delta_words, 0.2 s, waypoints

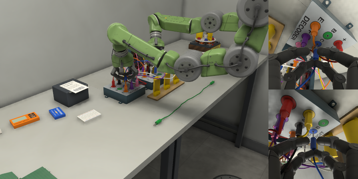R 111 468 1248, -2 81 -59, 100 0 -4, 11, tips 18 -13 131, 18 14 130, -18 6 144, -18 -5 142. L -37 461 1094, 11 90 42, -99 9 8, 12, tips 18 14 131, 18 -14 130, -18 -3 145, -18 9 145. Base. Camera 560, 0 43 90, 100 0 0

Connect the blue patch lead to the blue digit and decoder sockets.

R down 1 open 1t500500499i500500500m500481489r500507497 L left 1 near 1 tipaway 0 open 1t500501499i500500500m500518490r500483492
